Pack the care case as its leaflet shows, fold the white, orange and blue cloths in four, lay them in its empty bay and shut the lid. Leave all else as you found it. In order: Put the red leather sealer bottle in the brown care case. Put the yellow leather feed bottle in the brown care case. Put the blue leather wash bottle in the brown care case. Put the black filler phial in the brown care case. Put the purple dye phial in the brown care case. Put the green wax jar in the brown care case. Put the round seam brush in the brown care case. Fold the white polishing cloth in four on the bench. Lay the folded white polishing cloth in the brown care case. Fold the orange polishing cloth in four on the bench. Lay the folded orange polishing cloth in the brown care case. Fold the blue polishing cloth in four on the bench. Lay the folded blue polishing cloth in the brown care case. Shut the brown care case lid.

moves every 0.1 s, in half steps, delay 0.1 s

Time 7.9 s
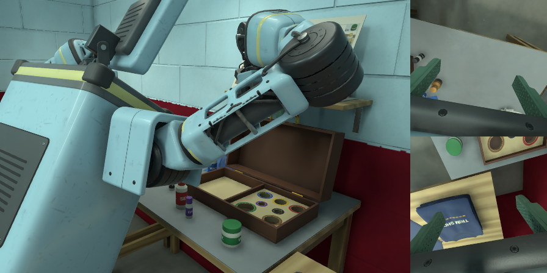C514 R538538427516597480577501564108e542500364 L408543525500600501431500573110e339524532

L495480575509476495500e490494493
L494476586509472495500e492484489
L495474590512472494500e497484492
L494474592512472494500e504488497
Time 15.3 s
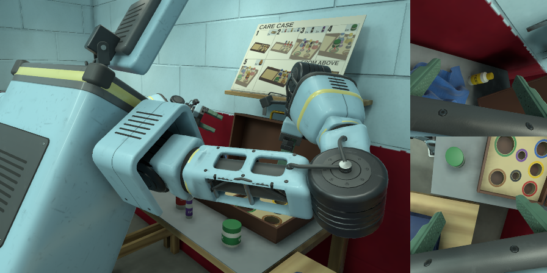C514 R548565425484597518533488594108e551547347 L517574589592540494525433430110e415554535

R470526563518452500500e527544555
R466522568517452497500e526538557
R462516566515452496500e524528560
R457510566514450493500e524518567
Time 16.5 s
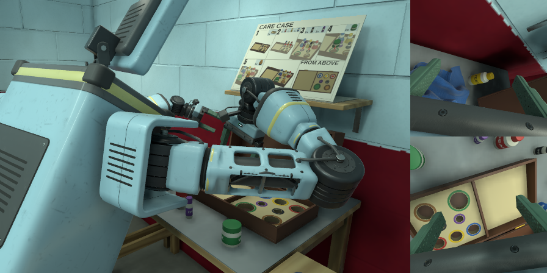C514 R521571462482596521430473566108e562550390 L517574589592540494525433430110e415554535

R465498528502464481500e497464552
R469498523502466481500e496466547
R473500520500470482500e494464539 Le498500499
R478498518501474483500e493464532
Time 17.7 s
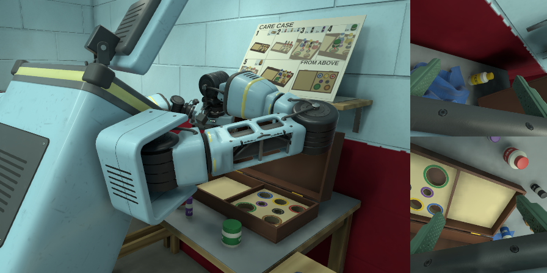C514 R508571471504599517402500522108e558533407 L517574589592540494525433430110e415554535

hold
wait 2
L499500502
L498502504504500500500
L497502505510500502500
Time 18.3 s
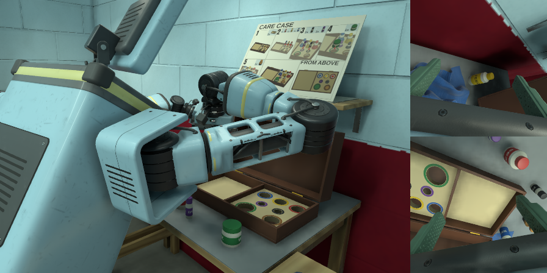C514 R508571471504599517402500522108e558533407 L517574589592540495525434429110e415554535

L495504511514500502500
L494504513517500501500
L492506516522500504500
L491506520526500506500
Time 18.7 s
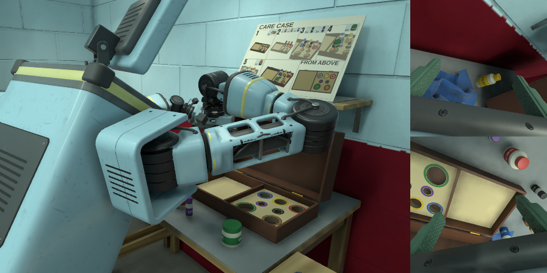C514 R508571471504599517402500522108e558533407 L516575592591542500526444421110e413554536

L489504523531502506500
L487502527537502506500
L486500529541502506500e480508510
L483498532546502506500e477514511
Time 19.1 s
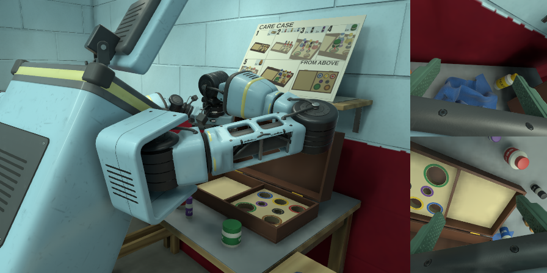C514 R508571471504599517402500522108e558533407 L513576598588545511527468409110e409555538

L482494533549504508500
L480486537556504509500
L479486534559504510500
L478478536564506510500e470512508
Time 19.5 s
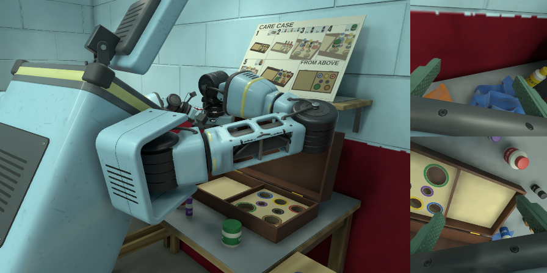C514 R508571471504599517402500522108e558533407 L509574605586544526525509404110e403556540

L477470534566508509500
L476464531570508511500
L475456530574506513500e464506510
L471458524574506513500e462508511
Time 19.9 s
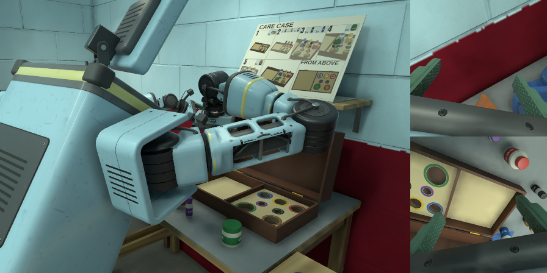C514 R508571471504599517402500522108e558533407 L503566612584533542516559421110e397557542

L466464519573504515500e455510510
L460464519572504517500e454508509
L459466516567502517500
L459456512566502514500
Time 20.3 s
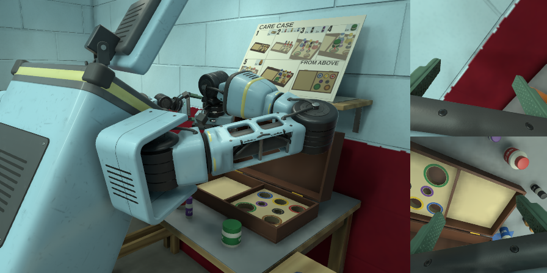C514 R508571472504599517402500522108e558533407 L495558616583518554505592462110e387559543

L452454513570502516500
L439462522577500519500
L429472528582498523500e447520499
L425478526585496527500e447526495
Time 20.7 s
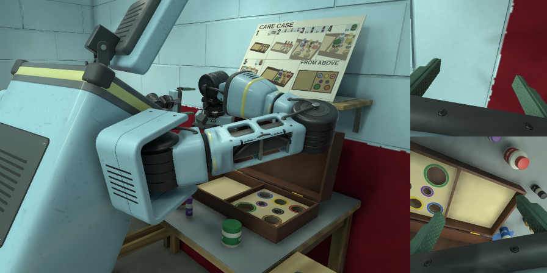C514 R508571471504599517402500522108e558533407 L483550620582498557490598517110e376562544

L424476519586494530500
L423476512587490531500
L425478504588490533500
L427480496589488536500
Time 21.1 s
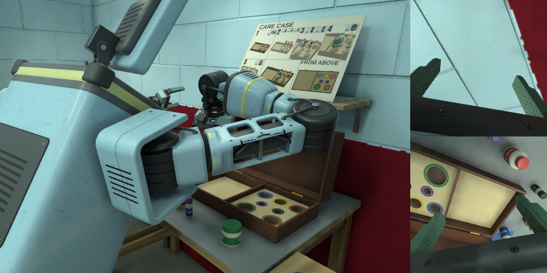C514 R508571471504599517402500522108e558533407 L466545623581480555467563571110e364566542

L428480488591488537500e446514488
L433486482589488536500e448506488
L436488476591488537500
L440490472591488537500
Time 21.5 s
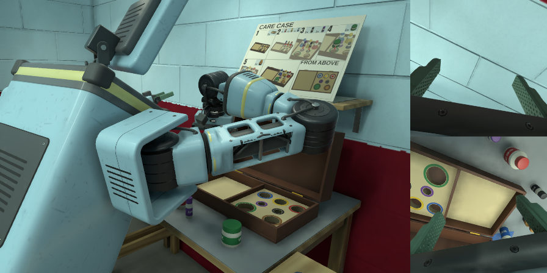C514 R508571471504599517402500522108e558533407 L452541619584469544452494587110e352568539

L443498466590488539500
L446502461590488539500
L451506459587490537500
L454510458587494537500
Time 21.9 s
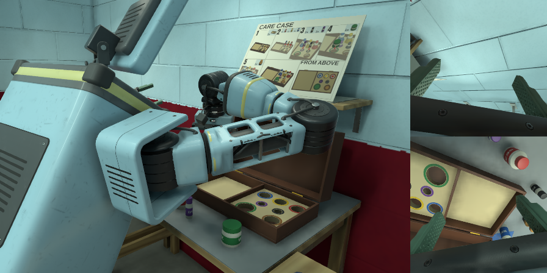C514 R508571471504599517402500522108e558533407 L440541610590469530457429556110e341568535

L457514455587496537500
L459520456583498535500
L462524455581500534500
L461526457579504533500
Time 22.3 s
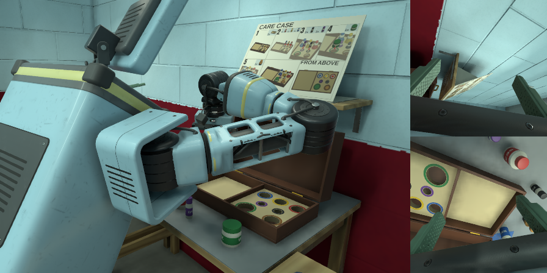C514 R508571471504599517402500522108e558533407 L431546601597481516480402500110e332566530

L461528457578506533500
L462532460573508533500
L465534461569512531500
L464532465566514529500
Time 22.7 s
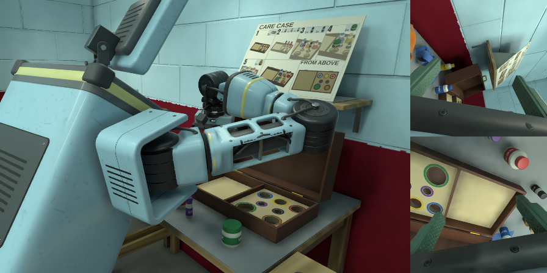C514 R508571471504599517402500522108e558533407 L422552592600499504501415448110e325562526

L464534468561514529500
L464534469558516528500
L465532472552518525500
L466530475548520525500
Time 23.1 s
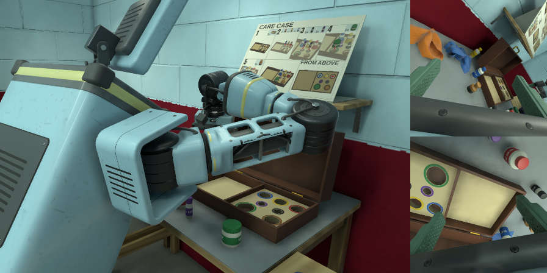C514 R508571471504599517402500522108e558533407 L415559585598520496508446416110e319557522

L466528477546520524500
L467526480541518522500
L467524482535518519500
L470522484531518519500
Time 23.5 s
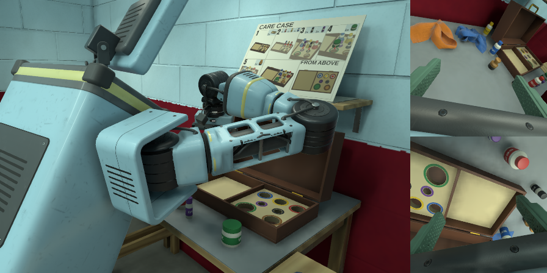C514 R508571471504599517402500522108e558533407 L407565580592538492501475403110e316553520

L473518487527516517500
L477516489524514514500
L478514490521512512500
L482510491515512510500
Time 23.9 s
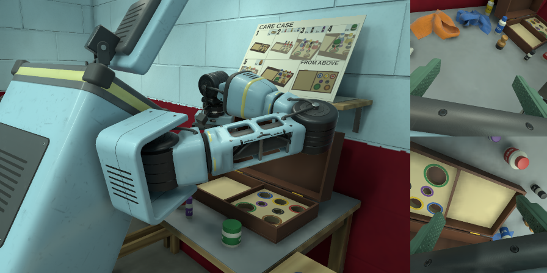C514 R508571471504599517402500522108e558533407 L402569578586549490492493401110e314550518

L487508496512510508500
L490506498508506506500
L493504497505504504500
L496502498503502504500
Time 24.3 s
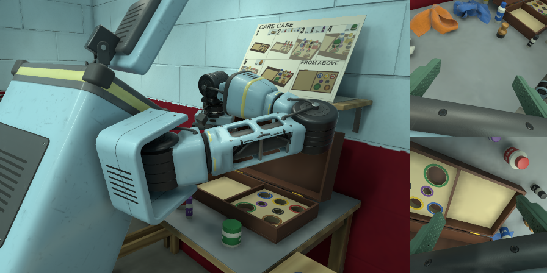C514 R508571471504599517402500522108e558533407 L400570577583554489487500401110e314550517

hold
hold
hold
B500500497
B500502488
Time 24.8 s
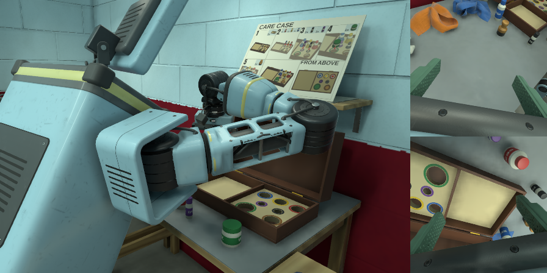C514 R508571471504599517402500522108e558533407 L400570577583555489487500401110e314550518

B501504475
B502506461
B503508449
B503510440
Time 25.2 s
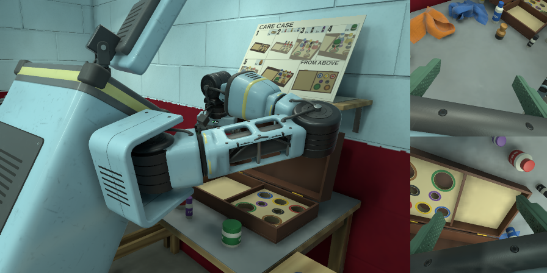C514 R512571465505599516405500530108e556533394 L413570579582555482478500402110e325550530

B503511433
B503511427
B504511425
B504511426
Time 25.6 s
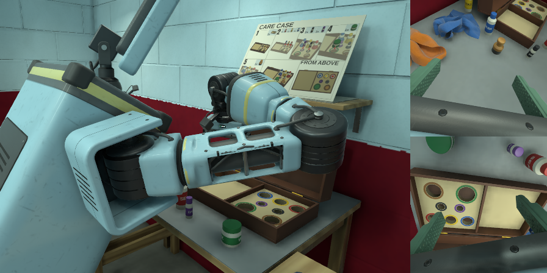C514 R518571448508598515413500549108e546533369 L445570580576555465458500409110e350550551

L500500500 B504511428
B503511432
B503510440
B502508450
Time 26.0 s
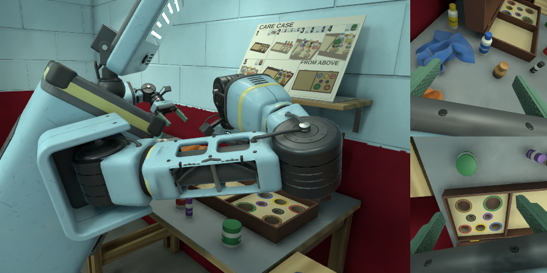C514 R521571430511598513425500566108e533533347 L478570574567555450440500420110e377550566

B502506462
B501504474
B501502487
hold
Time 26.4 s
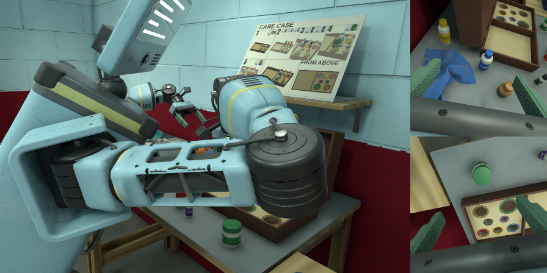C514 R522571421513599512433500574108e526533339 L493570569561555443432500427110e389550570

hold
hold
hold
R493502510
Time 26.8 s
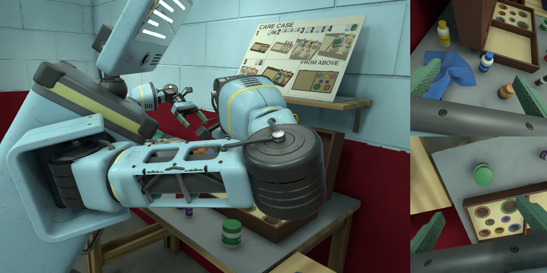C514 R522571421513599512432500574108e526533339 L493570569562555443432500426110e389550570

R483504525501498498487
R469506547501494498500
R456508565504492497477
R448510577504490497500
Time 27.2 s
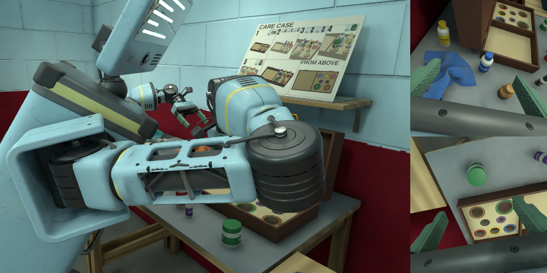C514 R517572428513598513430500572088e529532349 L493570569562555443432500426110e389550570

R445512578504490497488e513484588
R445512578504492497500
R447510579504492495488
R446510581504490497500
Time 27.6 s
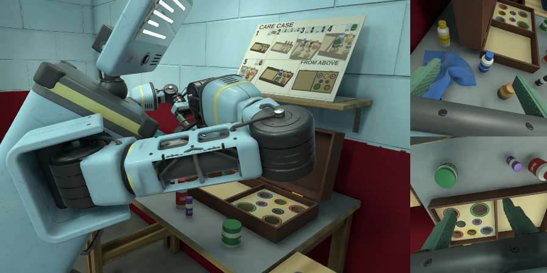C514 R505574445515598516426500567064e531529370 L493570569562555443432500426110e389550570

R446512581504490497491
R445518578504492497500
R446524572504494497500
R450538563503496499500e483510578
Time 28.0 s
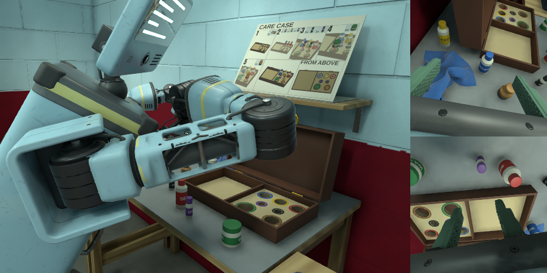C514 R493578462516597519422501562050e528529390 L493570569562555443432500426110e389550570

R455546554e484514566
R466540539e484512552
R480524524
R490512511
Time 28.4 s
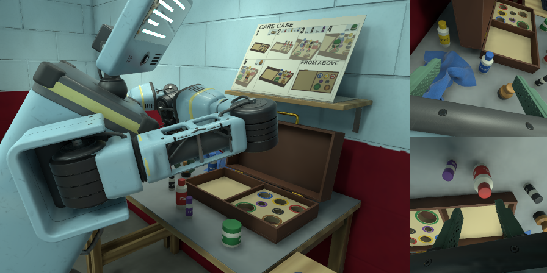C514 R484586472516597520421501561050e525532402 L493570569562555443432500426110e389550570

hold
hold
hold
R500520500500500500495
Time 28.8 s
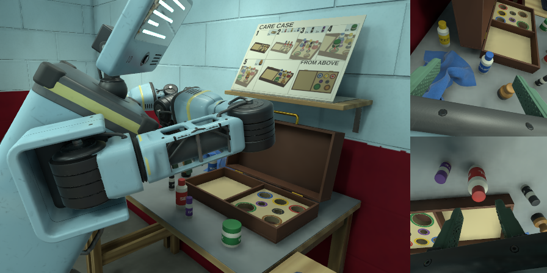C514 R483587472516597520421500561050e525532402 L493570569562555443432500426110e389550570

R499542502500500500490
R496554503
R496550503
R499530502
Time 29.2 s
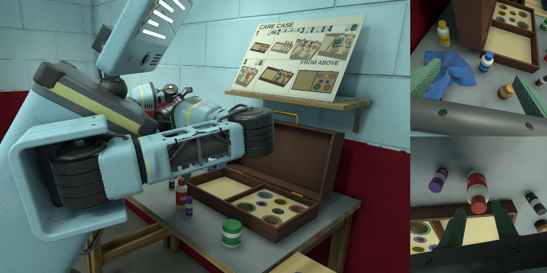C514 R483597473516597520421500561040e525538404 L493570569562555443432500426110e389550570

R500510500
hold
hold
R500500500500500500493
hold
